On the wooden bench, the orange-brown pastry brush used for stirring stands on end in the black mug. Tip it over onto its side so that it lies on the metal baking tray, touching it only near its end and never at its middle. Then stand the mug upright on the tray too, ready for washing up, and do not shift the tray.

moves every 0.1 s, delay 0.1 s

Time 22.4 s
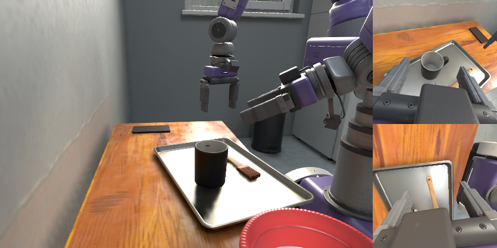C518 R523552447500600501589500545094e555426437 L530537385419550530535500594094e577442330

hold
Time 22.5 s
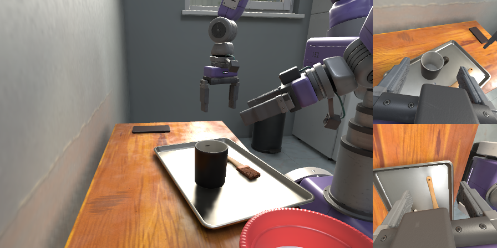C518 R523552447500600501589500545094e555426437 L530537385419550530535500594094e577442330

done
